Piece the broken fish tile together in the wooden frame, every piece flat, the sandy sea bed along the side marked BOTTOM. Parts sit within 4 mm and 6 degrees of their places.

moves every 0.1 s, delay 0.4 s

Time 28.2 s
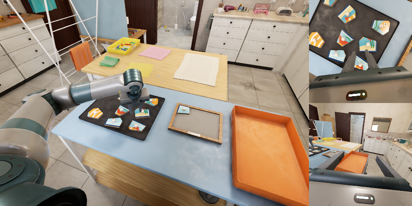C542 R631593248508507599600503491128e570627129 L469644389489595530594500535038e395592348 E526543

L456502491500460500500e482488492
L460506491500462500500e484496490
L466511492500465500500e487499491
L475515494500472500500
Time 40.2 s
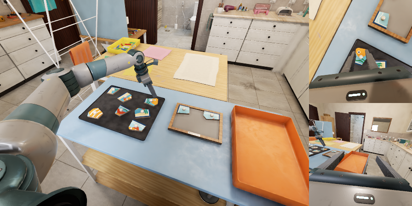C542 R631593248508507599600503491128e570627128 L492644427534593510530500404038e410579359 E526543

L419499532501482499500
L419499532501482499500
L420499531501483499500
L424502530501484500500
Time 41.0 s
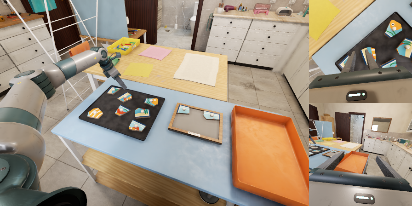C542 R631593248509507599600503491128e570627128 L442644448530592523563499422038e394576352 E526543

L492511502
hold
hold
L500499499
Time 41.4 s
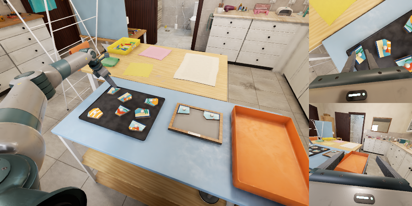C542 R631593248509507599600503491128e571627128 L428649454528592527571499430038e395578352 E526543

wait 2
L502503500
L503507500
L503510500500499500500
L502511500
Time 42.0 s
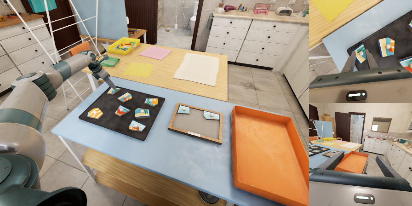C542 R631593248509507599600503491128e570627128 L427651454528592528571500430038e395579352 E526543

L501509499
L500507499
L500504499
hold
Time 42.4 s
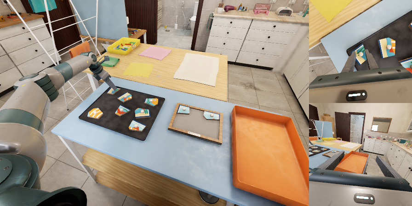C542 R631593248509507599600503491128e570627128 L428654454527592528572500430038e396580352 E526543

L500500499
hold
L500499499500500500462
hold
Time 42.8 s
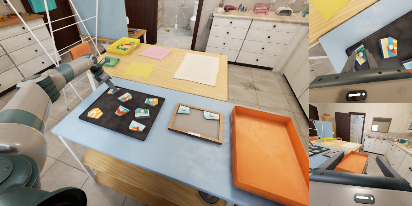C542 R631593248509507599600503491128e570627128 L428656454527592528572500431038e397581352 E526543

hold
hold
hold
hold
hold
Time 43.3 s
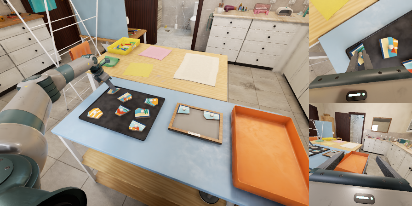C542 R631593248509507599600503491128e570627128 L428656455527592528572500431018e397581353 E526543

hold
L502498498
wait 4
L501488498500499500500
L503476497500497500500
L513464490501491500500
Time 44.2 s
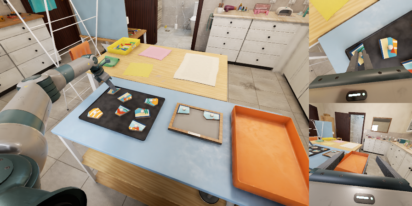C542 R631593248509507599600503491128e570627128 L428656454527592528572500431018e397581352 E526543

L524460481500486500500
L540467470500481500500
L552478461500478500500
L560489456500476500500e490494494
L563495453500476499500e499497500
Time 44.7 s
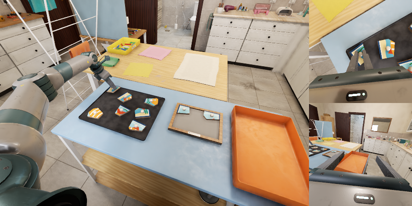C542 R631593248509507599600503491128e570627128 L430650453526592529576500435018e391577350 E526543

L564497453500475499500
L565499452500475499500
L565499452500475499500
L564498453500475499500
